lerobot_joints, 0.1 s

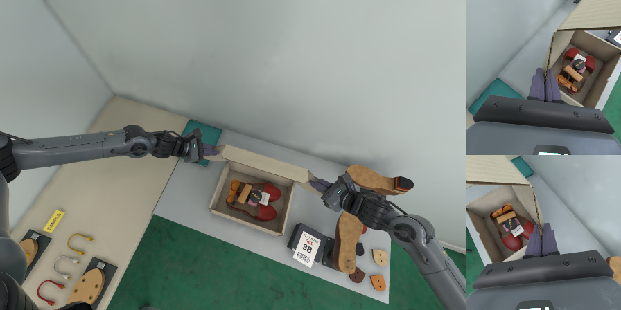R joints 26 54 -50 100 -36 -6 -143, 512 -179 1084, 42 62 -66, 88 -45 14, 7. L joints 57 62 -95 102 -14 -1 -129, 506 200 1083, 44 -60 -66, -86 -49 -14, 7. Torso joints 680. Base. Head 20 66. Camera 216 20 1791, 38 14 -91, 34 -94 0
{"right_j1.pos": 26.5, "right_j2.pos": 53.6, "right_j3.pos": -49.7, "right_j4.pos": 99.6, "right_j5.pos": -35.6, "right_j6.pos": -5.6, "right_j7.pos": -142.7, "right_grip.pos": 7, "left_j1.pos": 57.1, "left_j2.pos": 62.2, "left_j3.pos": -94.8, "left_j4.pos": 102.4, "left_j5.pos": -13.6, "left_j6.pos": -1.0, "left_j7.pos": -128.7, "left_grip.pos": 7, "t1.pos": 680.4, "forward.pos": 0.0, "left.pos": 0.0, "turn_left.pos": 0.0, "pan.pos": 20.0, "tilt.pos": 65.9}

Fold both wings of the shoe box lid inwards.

{"right_j1.pos": 19.1, "right_j2.pos": 54.1, "right_j3.pos": -48.1, "right_j4.pos": 106.3, "right_j5.pos": -24.7, "right_j6.pos": -16.3, "right_j7.pos": -137.0, "right_grip.pos": 0, "left_j1.pos": 51.7, "left_j2.pos": 63.1, "left_j3.pos": -93.7, "left_j4.pos": 108.0, "left_j5.pos": -5.0, "left_j6.pos": -13.4, "left_j7.pos": -123.1, "left_grip.pos": 0, "t1.pos": 680.5, "forward.pos": 0.1, "left.pos": 0.2, "turn_left.pos": 0.0, "pan.pos": 20.0, "tilt.pos": 65.9}
